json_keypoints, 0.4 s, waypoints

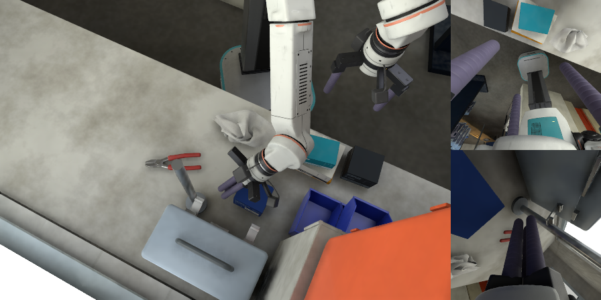R 747 -319 121, 19 -64 -74, 93 -11 34, 9. L 589 1 342, 0 0 -100, 0 -100 0, 116. Camera 933 -336 1028, -32 3 -95, 12 99 -1
{"right": {"points": [724.1, -242.5, 210.7, 733.5, -317.8, 116.6, 760.1, -321.0, 126.2]}, "left": {"points": [589.0, 1.0, 462.4, 588.9, -66.9, 342.3, 588.9, 69.1, 342.5]}}

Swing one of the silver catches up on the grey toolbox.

{"right": {"points": [726.4, -261.4, 197.8, 739.8, -337.1, 105.1, 758.5, -339.4, 111.8]}, "left": {"points": [588.8, 1.6, 462.4, 588.8, -66.3, 342.4, 588.8, 69.7, 342.5]}}
